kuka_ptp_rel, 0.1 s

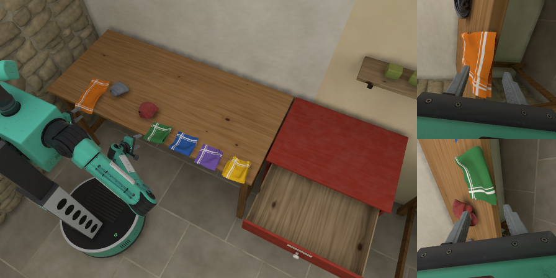R joints -12 55 -49 132 -29 -62 170, 376 -251 874, 78 0 -62, -62 0 -78, 59. L joints 11 53 -82 110 -60 -68 26, 410 258 804, 95 0 -33, -33 -2 -95, 59. Torso joints 765. Base. Camera -219 -1088 2385, 45 27 -85, 47 -88 -4

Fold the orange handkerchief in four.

; hold
